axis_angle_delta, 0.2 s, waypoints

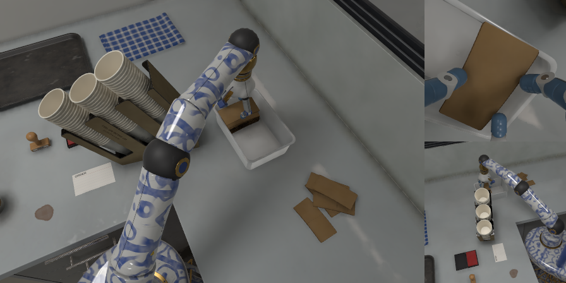R 657 -68 126, 6 4 -100, 68 73 7, 58, tips 0 -41 146, 28 21 145, -28 21 145. Base. Camera 114 -208 831, 48 20 -86, 35 -94 -3

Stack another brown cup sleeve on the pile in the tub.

position: 2.3 -0.5 -1.5; rotation: 0.79 -0.62 0.00 4.9; gripper: 4.3; thumb: 0.0 1.0 -0.2; index: -0.4 -0.6 -0.2; middle: 0.4 -0.7 -0.2
base: 0.0 0.0 0.0
